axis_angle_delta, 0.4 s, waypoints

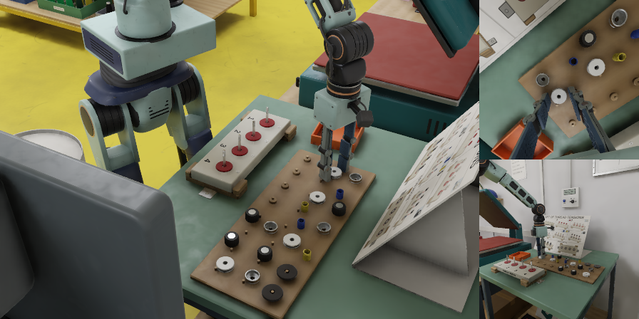R 593 96 33, 0 0 -100, -3 -100 0, 40. Base. Camera 1208 -640 771, -62 49 -61, 63 78 -1

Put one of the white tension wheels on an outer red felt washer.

gripper: 2.5
